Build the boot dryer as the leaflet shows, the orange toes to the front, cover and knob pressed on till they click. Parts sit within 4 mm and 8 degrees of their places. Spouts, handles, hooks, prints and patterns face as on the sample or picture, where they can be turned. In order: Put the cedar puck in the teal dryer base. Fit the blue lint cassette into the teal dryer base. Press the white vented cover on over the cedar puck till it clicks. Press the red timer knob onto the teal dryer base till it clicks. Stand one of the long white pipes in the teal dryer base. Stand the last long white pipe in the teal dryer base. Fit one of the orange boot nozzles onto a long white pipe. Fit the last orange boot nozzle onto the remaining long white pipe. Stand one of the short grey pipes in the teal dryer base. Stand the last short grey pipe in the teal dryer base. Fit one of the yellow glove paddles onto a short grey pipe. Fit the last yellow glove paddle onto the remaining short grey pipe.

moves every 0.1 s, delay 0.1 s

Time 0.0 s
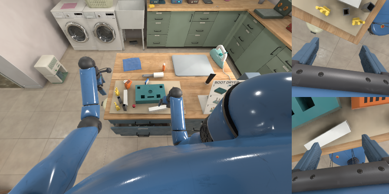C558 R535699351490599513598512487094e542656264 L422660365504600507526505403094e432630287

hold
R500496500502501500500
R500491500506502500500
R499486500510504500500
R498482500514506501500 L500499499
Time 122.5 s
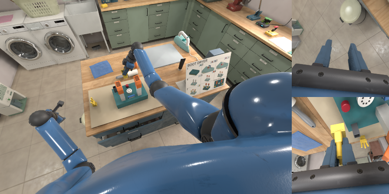C558 R456660401451587490521500402014e514617333 L356674317466586537575549455040e426653241

R548511500500488500500
R536512498500492499500
R522511498500496499500
R510507498
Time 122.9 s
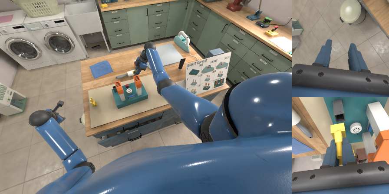C558 R476665401453586481538500407014e523618335 L356673317466586537575549455040e426653241

R502502499
hold
R500499500
R500500500
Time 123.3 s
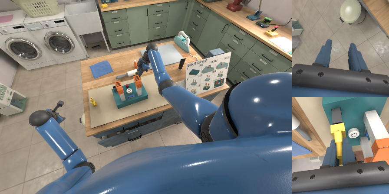C558 R479666401454587480539500408014e525619335 L356674317466586537575549455040e427653241

R500502500
R499504500
R499505500
R500506500
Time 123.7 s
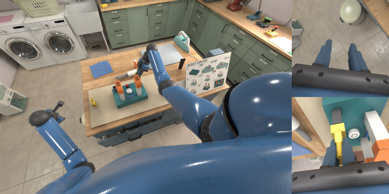C558 R479668401454587480539500408014e525619335 L356673317466586537575549455040e426653241

R500508500
R500510499499500499500
R501507499
hold
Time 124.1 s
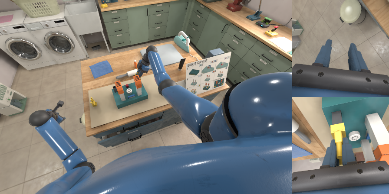C558 R478671401454587480539499408014e524618336 L356673317466586537575549455040e426653241

hold
hold
R500506500500500500500
R500511500501500500500
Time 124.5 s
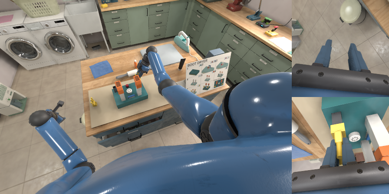C558 R479672401454587480539499408014e525618335 L356674317466586537575549455040e427653241

R500513500
R500512499500500499500
R500506500
R500501500500500500517
